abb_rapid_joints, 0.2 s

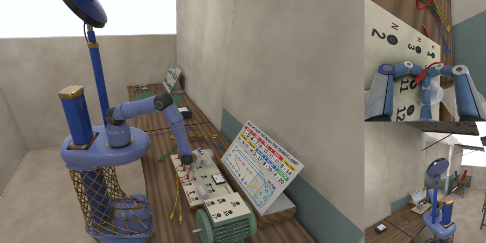R joints 19 59 -4 102 79 60 -99, 548 25 65, 30 76 -58, 91 -5 41, 6, tips 0 -15 131, 7 6 129, -6 6 128. Torso joints 584. Base. Camera 472 -1036 909, -3 88 -48, 100 3 1
MoveAbsJ [18.8,59.3,-3.8,102.3,79.4,59.7,-98.7], vmax, fine, tool0;
g_MoveTo 6.1;
Set_thumb [0.0,-15.1,130.9];
Set_index [7.4,6.2,128.6];
Set_middle [-6.2,5.6,128.0];
Set_torso [584.2];
Set_base [0.0,0.0,0.0];

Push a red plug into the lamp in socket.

MoveAbsJ [18.8,59.6,-3.6,102.1,79.6,59.6,-98.8], vmax, fine, tool0;
g_MoveTo 0.0;
Set_thumb [0.0,-4.0,122.8];
Set_index [3.4,-1.8,123.6];
Set_middle [-1.2,-2.4,123.0];
